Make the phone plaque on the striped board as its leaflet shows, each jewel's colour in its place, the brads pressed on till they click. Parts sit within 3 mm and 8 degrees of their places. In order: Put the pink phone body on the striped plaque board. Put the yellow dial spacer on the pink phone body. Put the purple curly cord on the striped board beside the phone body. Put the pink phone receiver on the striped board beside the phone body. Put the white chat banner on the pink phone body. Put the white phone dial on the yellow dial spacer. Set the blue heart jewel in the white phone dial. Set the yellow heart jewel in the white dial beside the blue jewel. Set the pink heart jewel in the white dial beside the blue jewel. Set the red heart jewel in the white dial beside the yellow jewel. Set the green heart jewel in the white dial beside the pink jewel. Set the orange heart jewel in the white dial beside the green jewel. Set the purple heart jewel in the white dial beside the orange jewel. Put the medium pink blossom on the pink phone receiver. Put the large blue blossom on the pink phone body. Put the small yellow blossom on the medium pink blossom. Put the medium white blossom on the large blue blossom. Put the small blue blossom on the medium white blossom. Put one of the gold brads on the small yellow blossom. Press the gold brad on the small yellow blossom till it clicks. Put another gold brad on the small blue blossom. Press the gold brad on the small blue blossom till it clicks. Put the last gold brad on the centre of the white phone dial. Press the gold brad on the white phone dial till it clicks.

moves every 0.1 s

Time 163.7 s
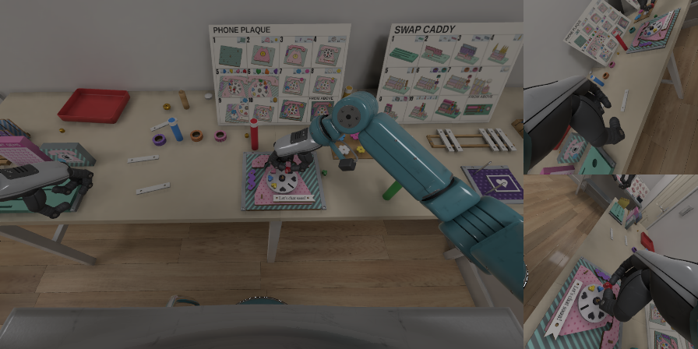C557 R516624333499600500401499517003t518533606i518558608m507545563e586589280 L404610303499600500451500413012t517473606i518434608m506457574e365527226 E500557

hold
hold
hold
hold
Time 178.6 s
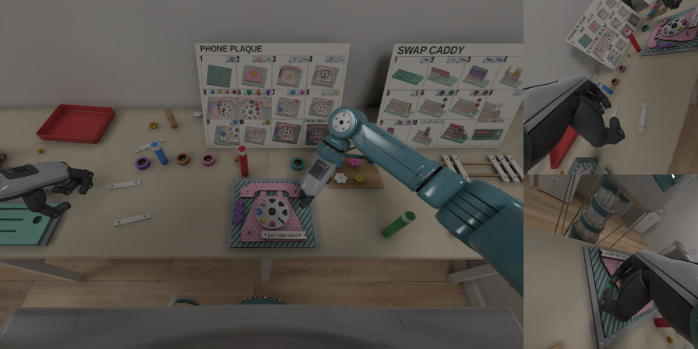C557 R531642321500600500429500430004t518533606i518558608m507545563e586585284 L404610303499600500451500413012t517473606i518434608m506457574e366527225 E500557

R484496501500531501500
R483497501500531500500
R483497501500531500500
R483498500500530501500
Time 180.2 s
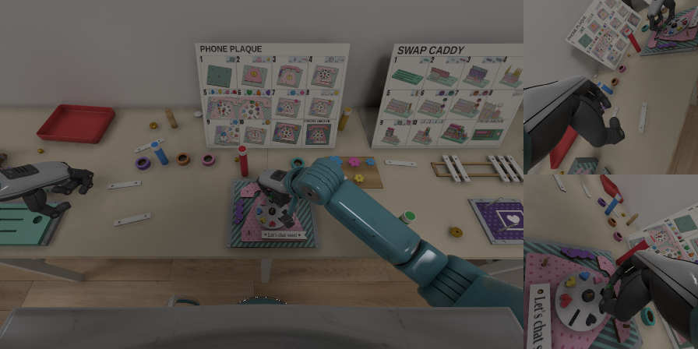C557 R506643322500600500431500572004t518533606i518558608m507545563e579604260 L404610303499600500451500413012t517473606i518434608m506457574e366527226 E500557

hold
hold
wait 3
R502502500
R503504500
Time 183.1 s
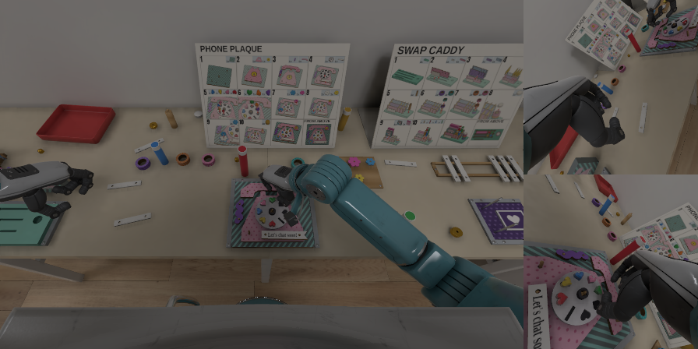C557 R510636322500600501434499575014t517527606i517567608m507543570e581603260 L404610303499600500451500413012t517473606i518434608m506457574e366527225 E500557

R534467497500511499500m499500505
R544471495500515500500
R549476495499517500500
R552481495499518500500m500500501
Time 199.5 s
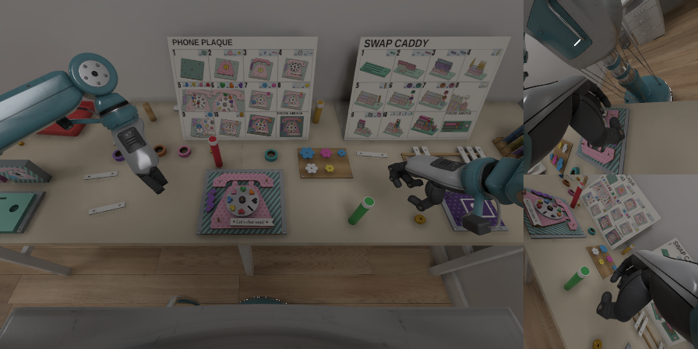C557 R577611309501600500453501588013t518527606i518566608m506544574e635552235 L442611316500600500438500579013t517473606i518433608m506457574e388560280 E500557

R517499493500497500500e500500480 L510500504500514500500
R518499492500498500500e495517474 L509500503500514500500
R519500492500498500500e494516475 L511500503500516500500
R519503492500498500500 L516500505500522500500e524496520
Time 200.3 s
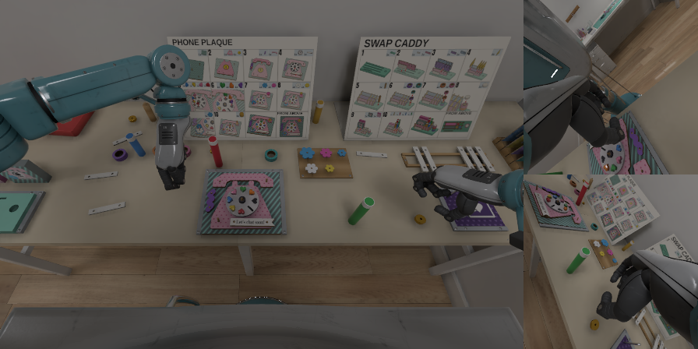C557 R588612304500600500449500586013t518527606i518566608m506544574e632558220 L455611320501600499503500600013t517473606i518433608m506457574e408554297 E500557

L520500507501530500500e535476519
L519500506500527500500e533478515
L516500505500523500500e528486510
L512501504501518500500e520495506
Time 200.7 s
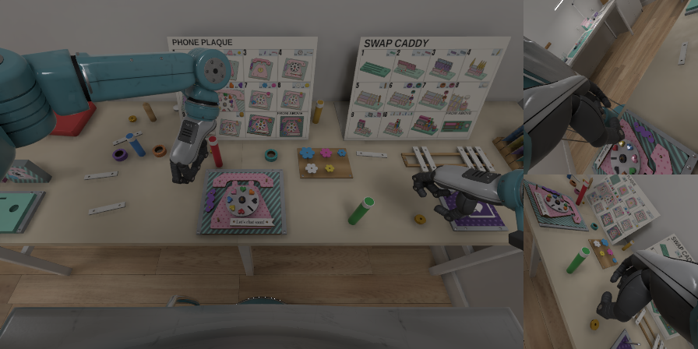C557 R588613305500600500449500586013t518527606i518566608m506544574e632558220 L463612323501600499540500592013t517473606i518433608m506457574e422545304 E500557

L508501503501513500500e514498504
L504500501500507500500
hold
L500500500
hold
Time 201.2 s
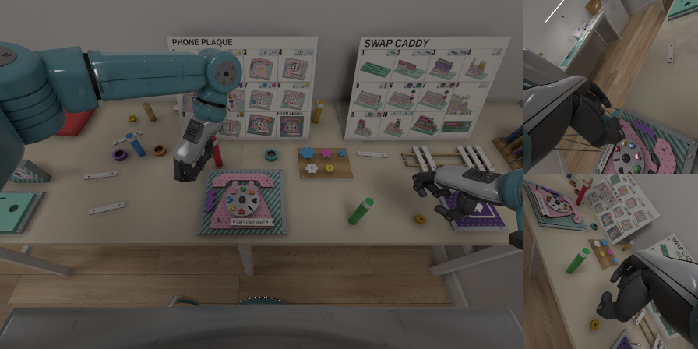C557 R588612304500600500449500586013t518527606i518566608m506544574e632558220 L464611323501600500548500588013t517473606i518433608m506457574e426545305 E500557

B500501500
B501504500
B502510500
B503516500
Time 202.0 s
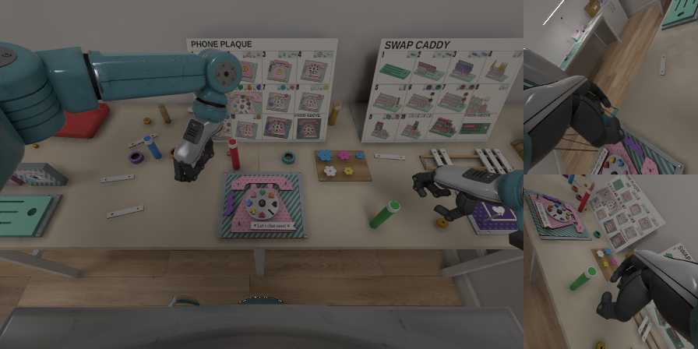C557 R588613304500600500449500586013t518527606i518566608m506544574e634558220 L464611323501600500548500588013t517473606i518433608m506457574e428545304 E500557

B508543501
B508548500
B509552500
B510556501
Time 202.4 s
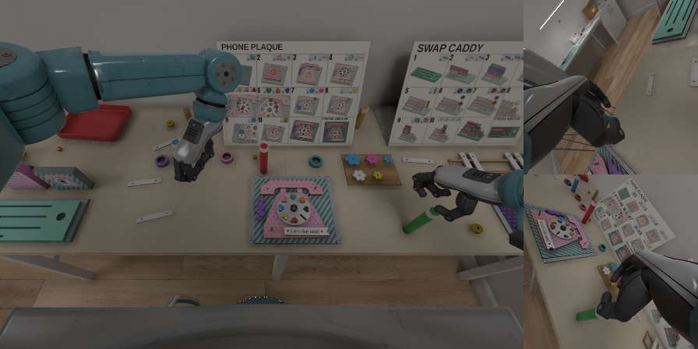C557 R588612305500600500449500586013t518527606i518566608m506544574e632558220 L464611323501600500548500588013t517473606i518433608m506457574e425545305 E500557

B511559501
B512562500
L500500500 B512565500
B512567501
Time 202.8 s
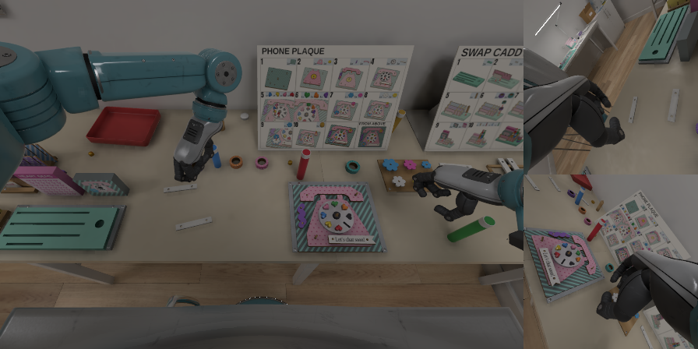C557 R588613304500600500449500586013t518527606i518566608m506544574e636558219 L464611323501600500548500588013t517473606i518433608m506457574e429545304 E500557

B512569501
B512570501
B513571501
B513570500
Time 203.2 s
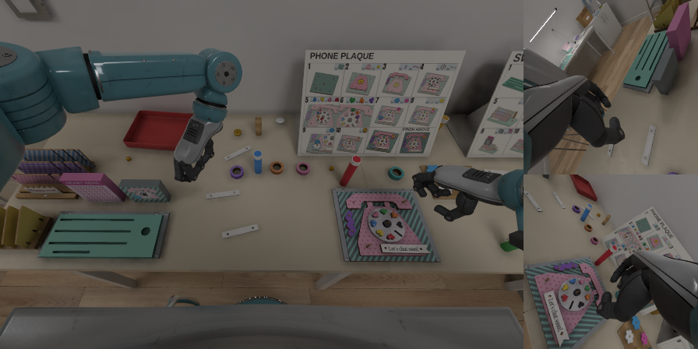C557 R588612305500600500449500586013t518527606i518566608m506544574e636558219 L465611323501600500548500588013t517473606i518433608m506457574e430545304 E500557

B513570500
B512569501
B512568501
B512566501
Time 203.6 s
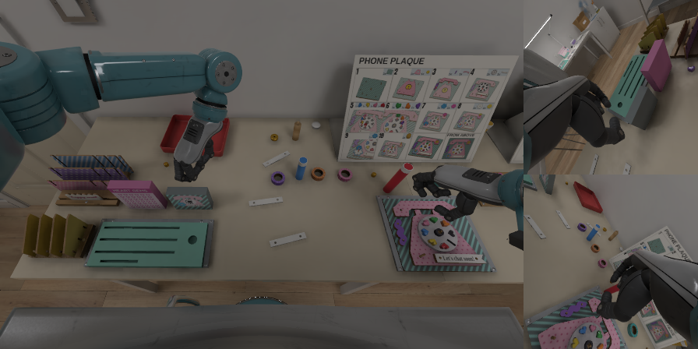C557 R588612304500600500449500586013t518527606i518566608m506544574e636558219 L465611323501600500548500588013t517473606i518433608m506457574e430545304 E500557

B512563500
B511560500
B510557500
B509554501
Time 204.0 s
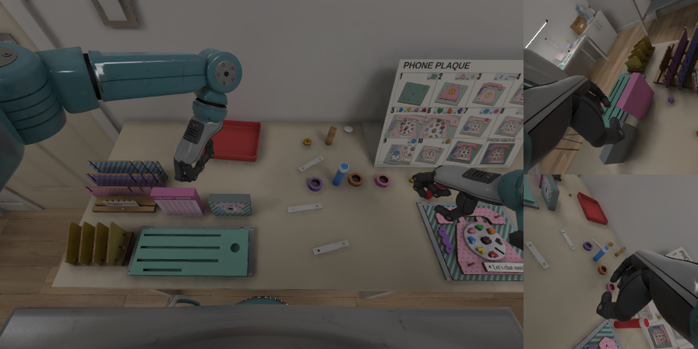C557 R588612304500600500449500586013t518527606i518566608m506544574e635558219 L465611323501600500548500588013t517473606i518433608m506457574e429545304 E500557

B509549501
B508544501
B507540500
B506535500
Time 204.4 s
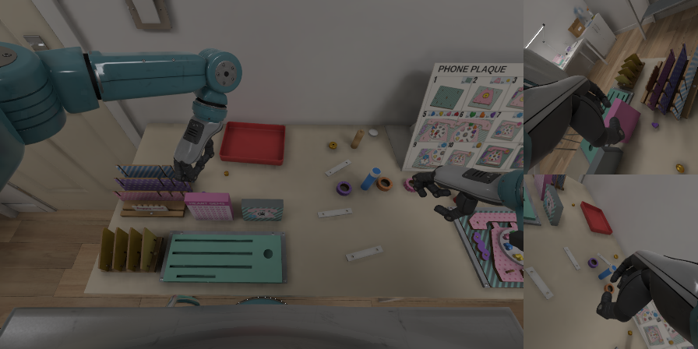C557 R588612304500600500449500586013t518527606i518566608m506544574e634558220 L465611323501600500548500588013t517473606i518433608m506457574e428545304 E500557

B506529500
B505523500
B503518500
B502512500
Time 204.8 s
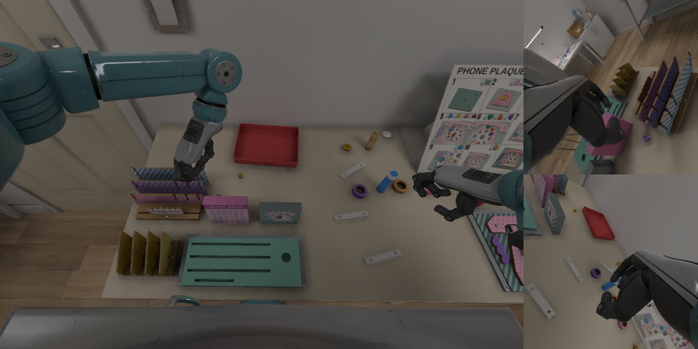C557 R588612304500600500449500586013t518527606i518566608m506544574e633558220 L465612323501600500548500588013t517473606i518433608m506457574e426545304 E500557

B501506500
hold
hold
hold
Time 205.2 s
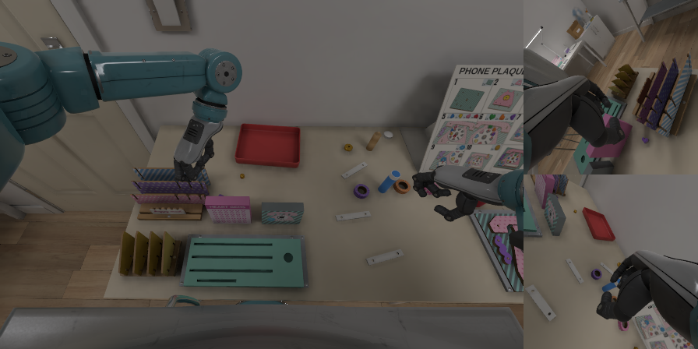C557 R588612304500600500449500586013t518527606i518566608m506544574e632558220 L464611323501600500548500588013t517473606i518433608m506457574e425545305 E500557

hold
hold
hold
L502501500
L508505501
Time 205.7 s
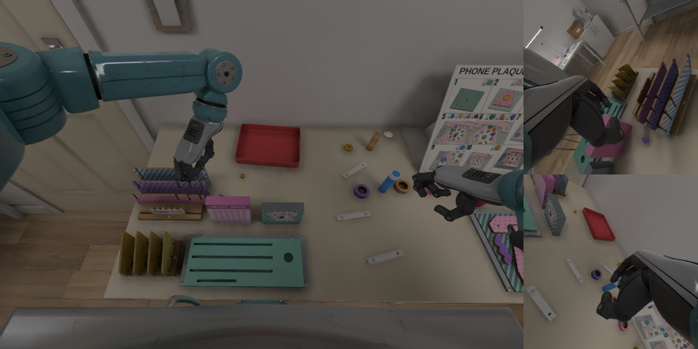C557 R588612304500600500449500586013t518527606i518566608m506544574e632558220 L465611323501600500548500588013t517473606i518433608m506457574e426545305 E500557

L515509503500501500500
L517513503
L514516502
L507511501
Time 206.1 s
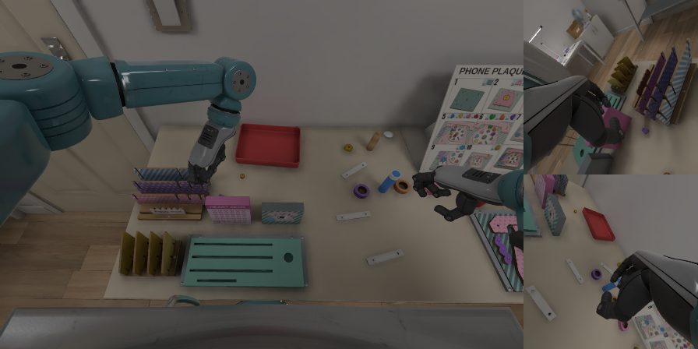C557 R588612304500600500449500586013t518527606i518566608m506544574e632558220 L470616324501600499549500587013t517473606i518433608m506457574e433548305 E500557

hold
hold
L500500500
L500501500
L500505501
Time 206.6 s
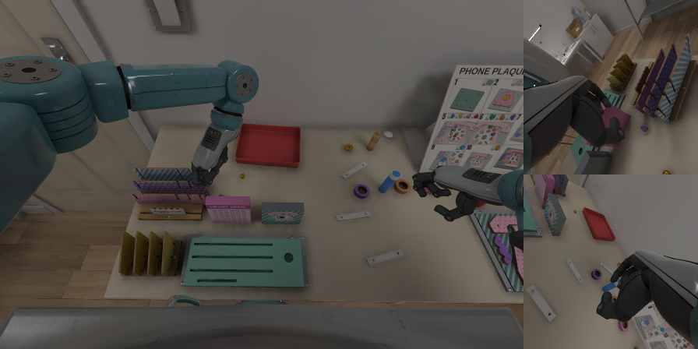C557 R588612304500600500449500586013t518527606i518566608m506544574e632558220 L472618325501600500549500587013t517473606i518433608m506457574e434549305 E500557

L499510502
L500516501
L500521500
L500526500
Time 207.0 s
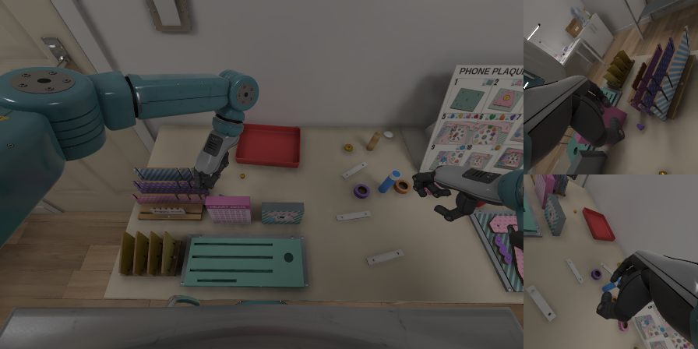C557 R588612304500600500449500586013t518527606i518566608m506544574e632558220 L471624325501600499549500587013t517473606i518433608m506457574e436553304 E500557

L500528501
L500526500e510512497
L500523500e509510497
L500519500e507509497
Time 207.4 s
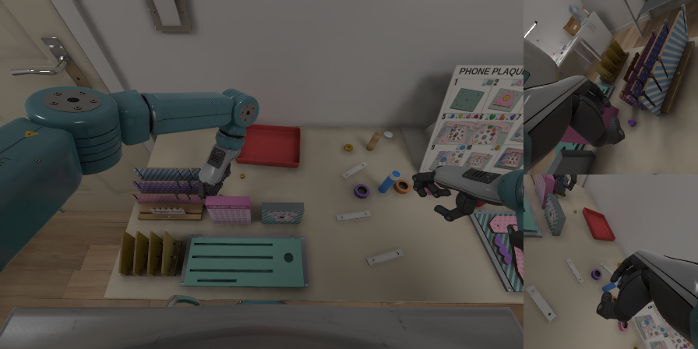C557 R588612304500600500449500586013t518527606i518566608m506544574e632558220 L471635325501600499549500587013t517473606i518433608m506457574e440559303 E500557

L500515499
L500509500
L500506500
hold
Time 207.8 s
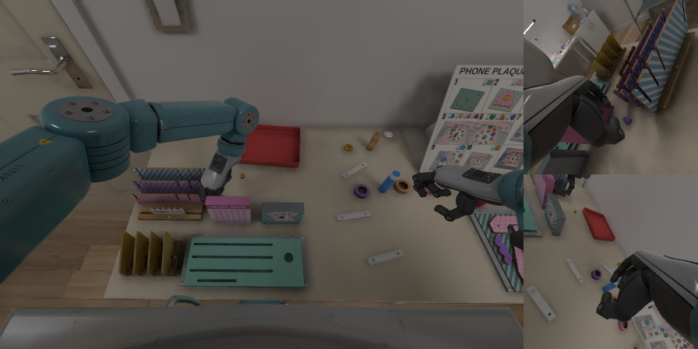C557 R588612304500600500449500586013t518527606i518566608m506544574e632558220 L471640325501600499549500587013t517473606i518433608m506457574e442561302 E500557

hold
hold
L501501500
L501503500500499500500
L501505500
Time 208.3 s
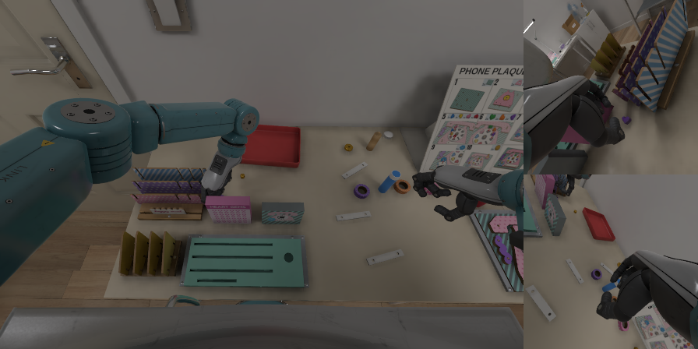C557 R588612304500600500449500586013t518527606i518566608m506544574e632558220 L471641325501600500548500588013t517473606i518433608m506457574e442562302 E500557

L500506501
L500506500
L500506500
L500506500
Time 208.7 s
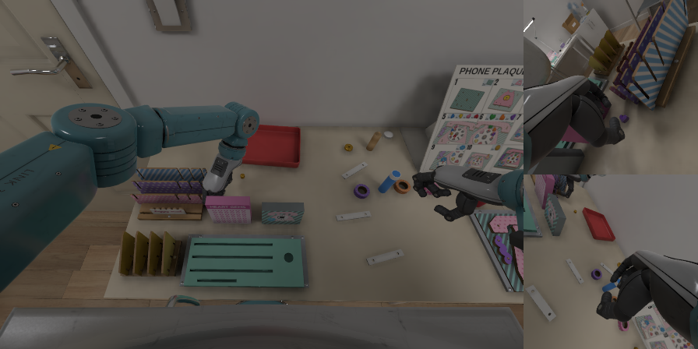C557 R588612304500600500449500586013t518527606i518566608m506544574e632558220 L472643325501600500548500588013t517473606i518433608m506457574e444563301 E500557

L500506500
L500506500
L500506500
L500506500
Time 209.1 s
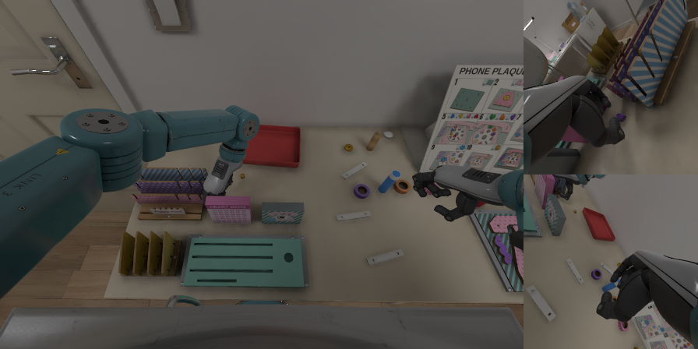C557 R588612304500600500449500586013t518527606i518566608m506544574e632558220 L472646325501600499548500588013t517473606i518433608m506457574e445565301 E500557

L500506500
L500506500
L500505500
L500505500
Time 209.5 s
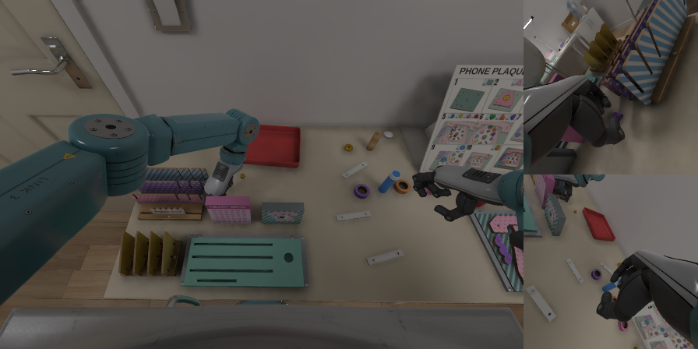C557 R588612304500600500449500586013t518527606i518566608m506544574e632558220 L471648325501600499548500588013t517473606i518433608m506457574e447567300 E500557

L500506500
L500506500
L500505500
L500504500
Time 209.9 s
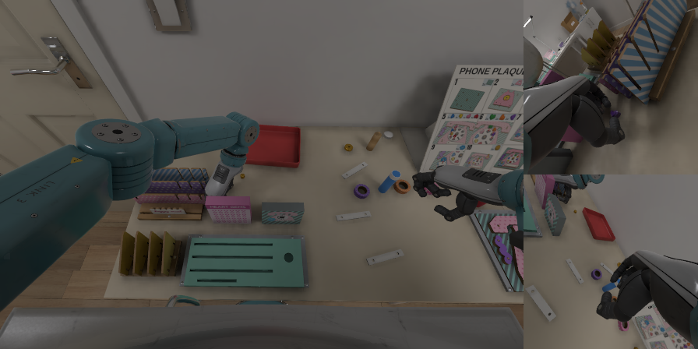C557 R588612304500600500449500586013t518527606i518566608m506544574e632558220 L472651325501600499548500588013t517473606i518433608m506457574e449568299 E500557

hold
L501501500
hold
hold
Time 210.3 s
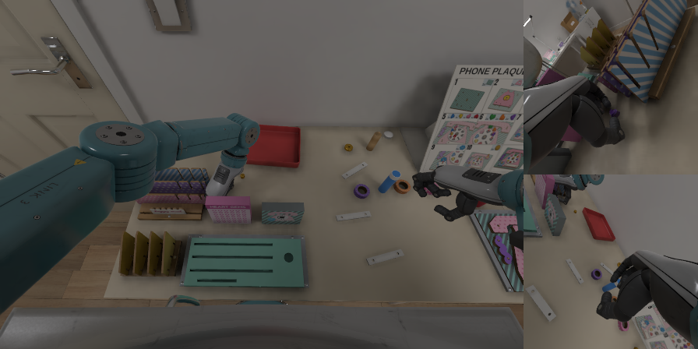C557 R588612304500600500449500586013t518527606i518566608m506544574e632558220 L472651325501600500548500588013t517473606i518433608m506457574e449569299 E500557

hold
Lt500495500i500505500
hold
Li500505500
Li501505500
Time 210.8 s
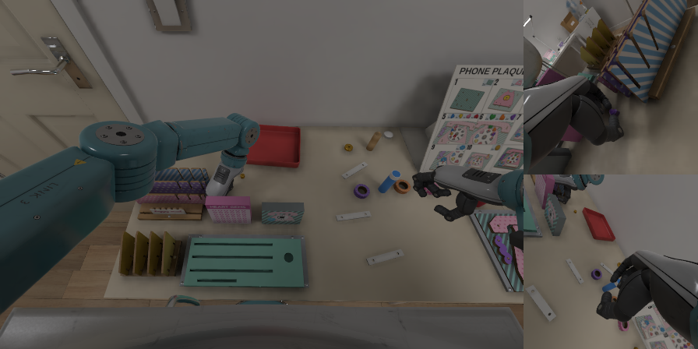C557 R588612304500600500449500586013t518527606i518566608m506544574e632558220 L472651325501600500548500588006t517468606i518437608m506457574e449569299 E500557

Li501505500
Lt500499500i501505500
hold
Lt500500499i500502499
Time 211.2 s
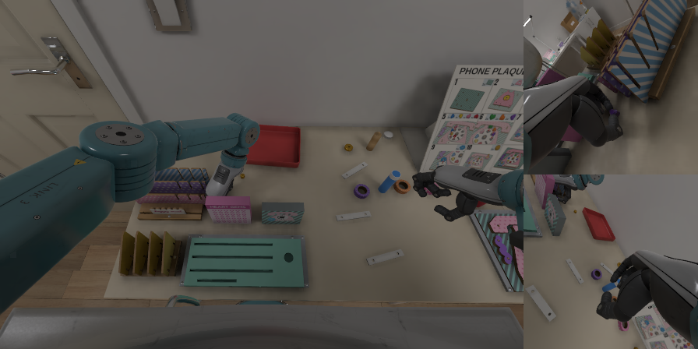C557 R588612304500600500449500586013t518527606i518566608m506544574e632558220 L472651325501600500548500588004t517468607i519441609m506457574e449569299 E500557

Lt500497498i500503497m500500498
Lt501495498i501504497m500500497
Lm500500497
Lt501495498i501506498m500500497
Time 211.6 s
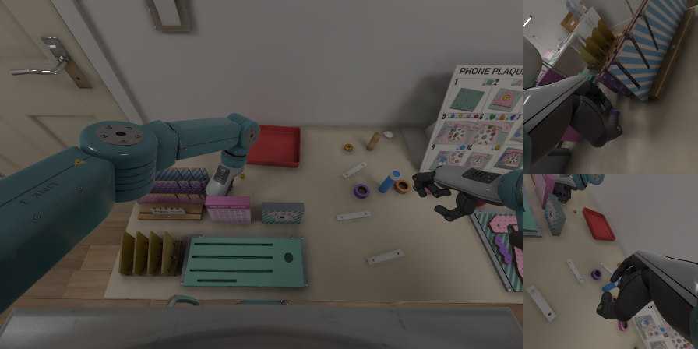C557 R588612304500600500449500586013t518527606i518566608m506544574e632558220 L472651325501600500548500588003t518467606i519442607m506457571e449569299 E500557

Lm500500497
Lm500500497
Lm500500497
L500498500
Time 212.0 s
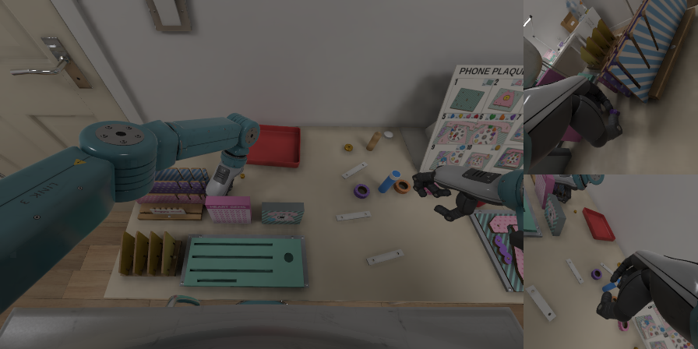C557 R588612304500600500449500586013t518527606i518566608m506544574e632558220 L472651325501600500548500588002t518467606i519442608m506457568e449568299 E500557

L499492500m500500497
L499483500
L500473500m500500497
L501462500
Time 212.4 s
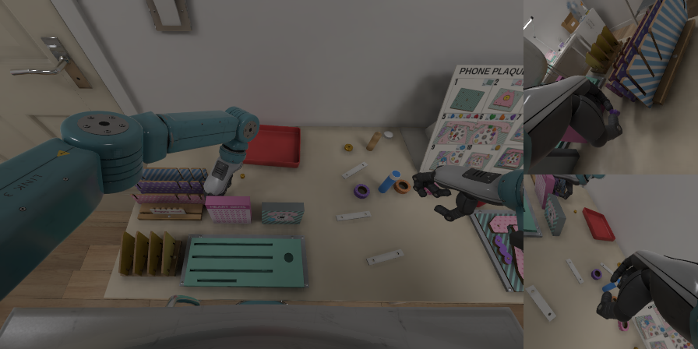C557 R588612304500600500449500586013t518527606i518566608m506544574e632558220 L472645325501600500548500588002t518467606i518442608m506457565e444564301 E500557

L500451500m500499498
L501446500500497500500
L504447499499493500500
L509459498499485500500
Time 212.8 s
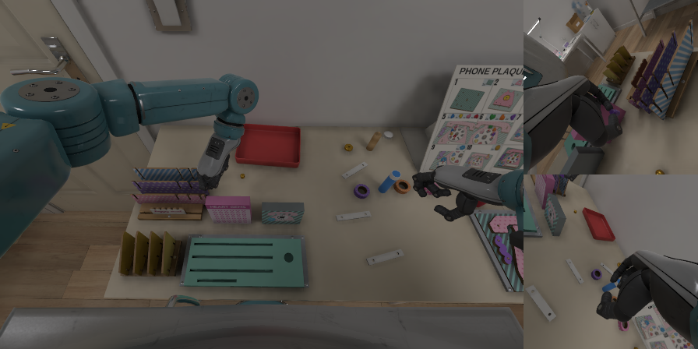C557 R588612304500600500449500586013t518527606i518566608m506544574e632558220 L473623325501600500544499590003t518467606i518442608m506456563e435554304 E500557

L515476497499476500500
L519490496499470500500
L520496496499469500500
L520497496500468500500e492503499
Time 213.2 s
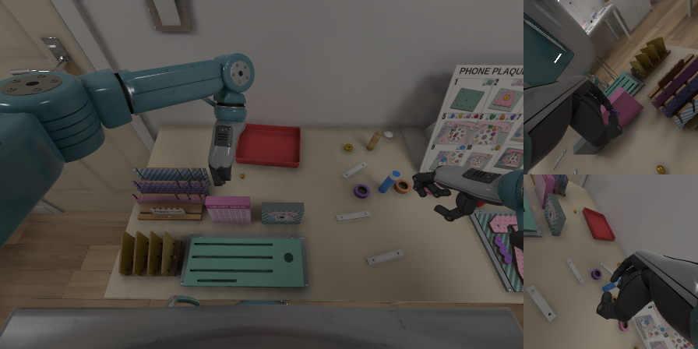C557 R588612304500600500449500586013t518527606i518566608m506544574e632558220 L480616323500600500506500600003t518467606i518442608m506456563e433554304 E500557

L520497496500468500500e489502498
L520498496500468499500e487503498
L520499496500468499500
L520500495500468499500
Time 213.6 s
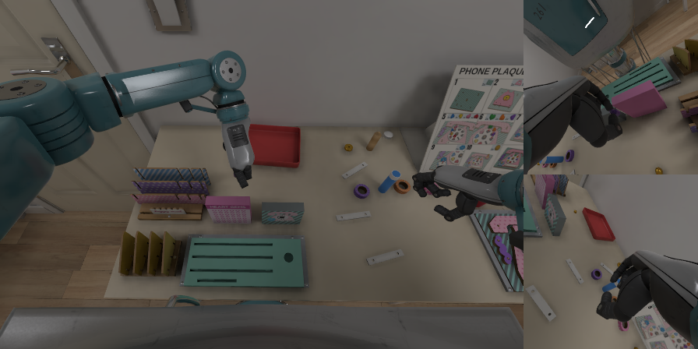C557 R588612304500600500449500586013t518527606i518566608m506544574e632558220 L488615322500600501459500591003t518467606i518442608m506456563e428555303 E500557

L520500495500469500500
L520500496500469500500
L520500496500468499500e484501496
L519500495500468499500e484498496
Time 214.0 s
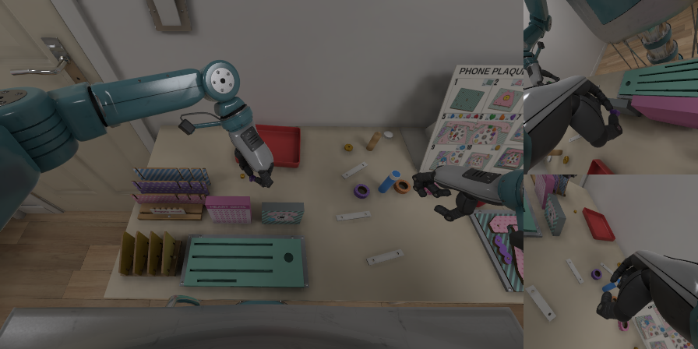C557 R588612304500600500449500586013t518527606i518566608m506544574e632558220 L496615320500600501426499568003t518467606i518442608m506456563e422556301 E500557

L519500496500468499500e487498497
L519501496500470499500e490497498
L517501496500473499500
L514500497500478500500
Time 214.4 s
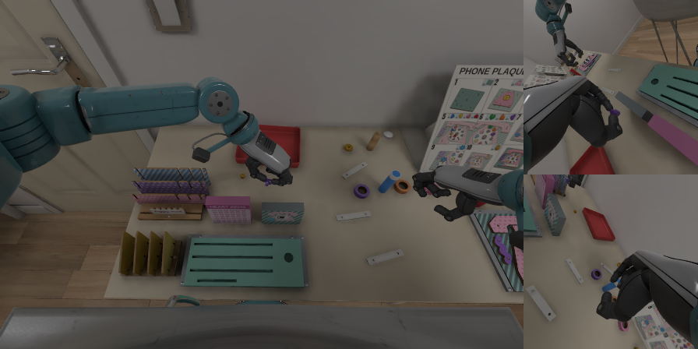C557 R588612304500600500449500586013t518527606i518566608m506544574e632558220 L505615318500600501403500524003t518466606i518442608m506456563e417555300 E500557

L510500498500484500500
L507501498500490499500
L503501499500495499500
hold
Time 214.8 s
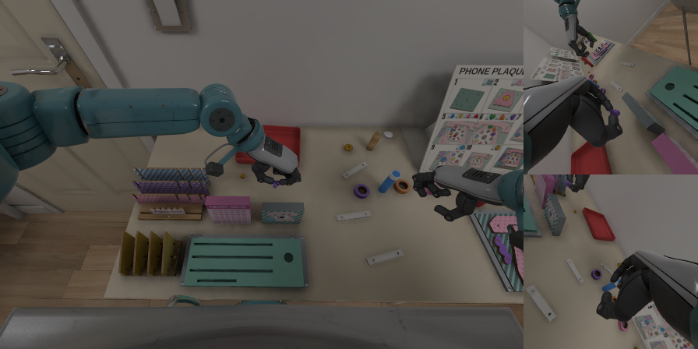C557 R588612304500600500449500586013t518527606i518566608m506544574e632558220 L508615318501600501400501508003t518467606i518442608m506456563e417554301 E500557

hold
hold
B499496500
B498490500
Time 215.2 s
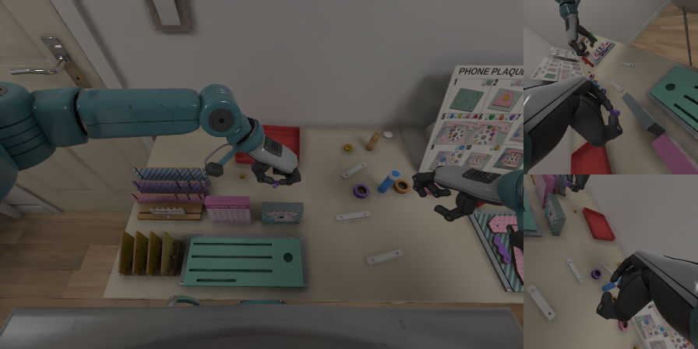C557 R588612304500600500449500586013t518527606i518566608m506544574e632558220 L509615318501600501400501507003t518467606i518442608m506456563e417554301 E500557

B498484500
B497477500
B495470499
B494464499
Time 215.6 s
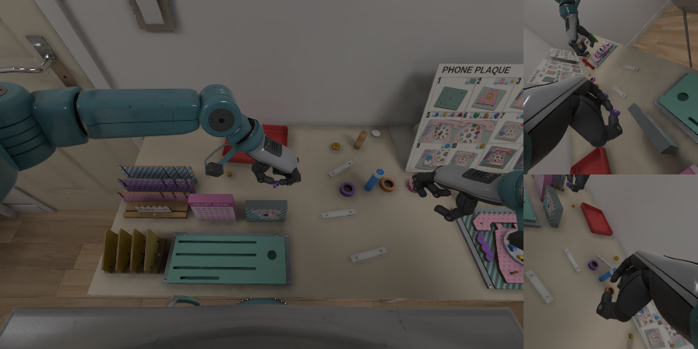C557 R588612304500600500449500586013t518527606i518566608m506544574e631558220 L508615318501600501400501508003t518467606i518442608m506456563e416554301 E500557

B493459499
B493454500
L500500500 B492449500
B491445499
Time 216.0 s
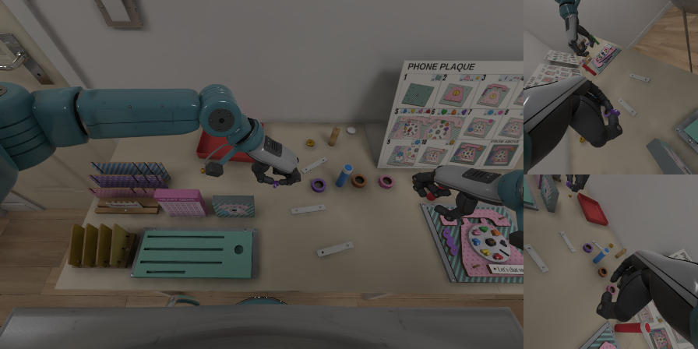C557 R588612304500600500449500586013t518527606i518566608m506544574e629558220 L508615318501600501400501508003t518467606i518442608m506456563e414554301 E500557

B491441499
B490437499
B489434499
B489432499
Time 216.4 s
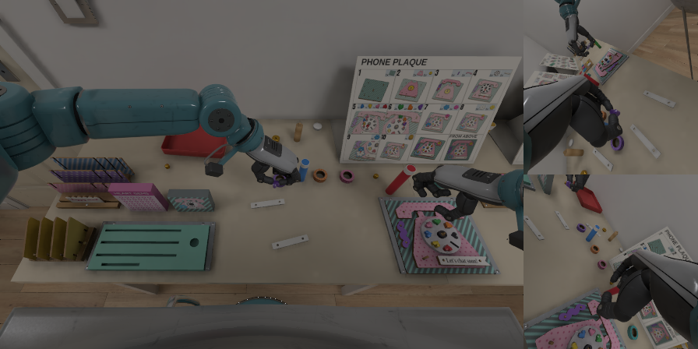C557 R588612304500600500449500586013t518527606i518566608m506544574e628558220 L508615318501600501400501508003t518467606i518442608m506456563e413554301 E500557

B489431499
B489431499
B489431499
B489431499
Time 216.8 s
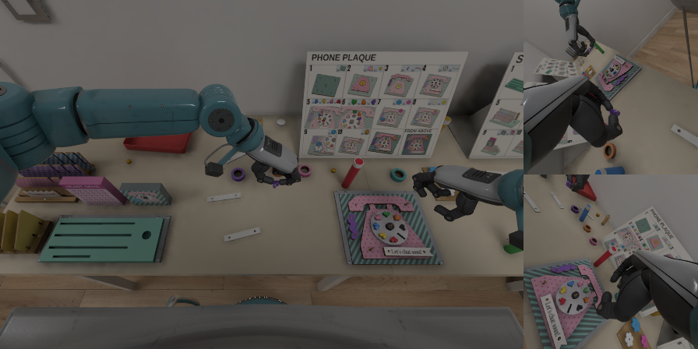C557 R588612304500600500449500586013t518527606i518566608m506544574e628558221 L508615318501600501400501508003t518467606i518442608m506456563e413554301 E500557

B489431499
B490433499
B490436499
B490439499
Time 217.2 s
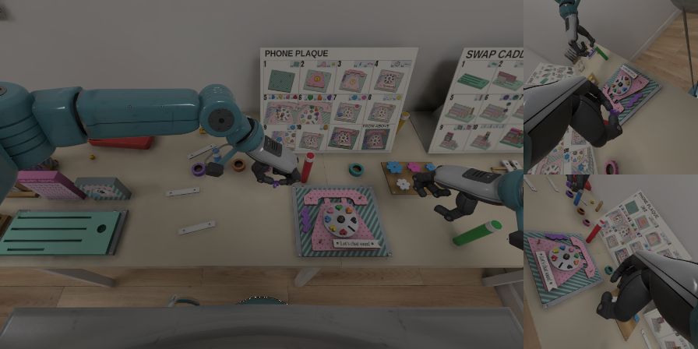C557 R588613304500600500449500586013t518527606i518566608m506544574e629558220 L508615318501600501400501508003t518467606i518442608m506456563e414554301 E500557

B491442499
B491446499
B492451499
B493457499
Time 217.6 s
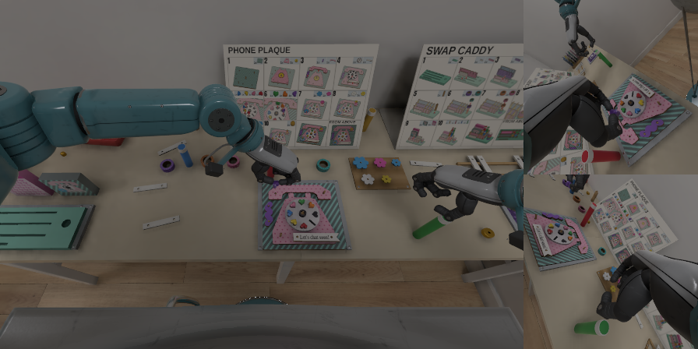C557 R588613304500600500449500586013t518527606i518566608m506544574e632558220 L508615318501600501400501508003t518467606i518442608m506456563e417554301 E500557

B494462499
B495468500
B496474500
B497480500
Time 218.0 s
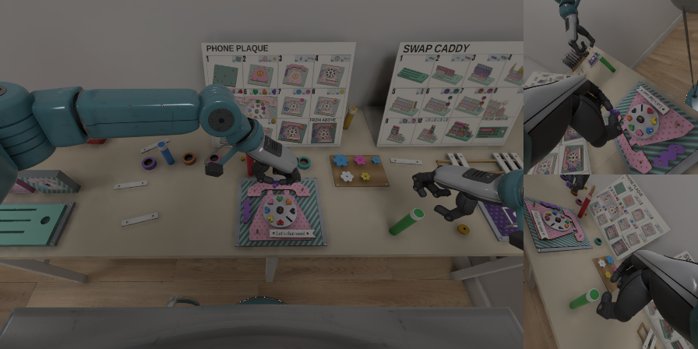C557 R588613305500600500449500586013t518527606i518566608m506544574e631558220 L508615318501600501400501508003t518467606i518442608m506456563e416554301 E500557

B498486500
B499493500
hold
hold
